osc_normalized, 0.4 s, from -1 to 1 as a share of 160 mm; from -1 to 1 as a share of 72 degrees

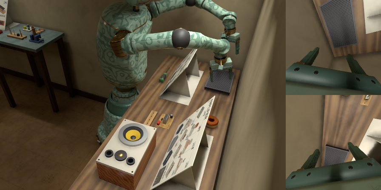R 621 -86 174, 20 8 -98, -95 -23 -21, 91. L 675 202 212, 24 -5 -97, -73 65 -22, 90. Base. Camera 471 -1319 963, -19 76 -62, 97 25 0

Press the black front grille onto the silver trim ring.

[-0.016, 0.286, -0.409, 0.025, 0.026, -0.083, -0.66, 0.126, 0.241, -0.505, -0.025, 0.037, 0.175, -0.63, 0.000, 0.000, 0.000]
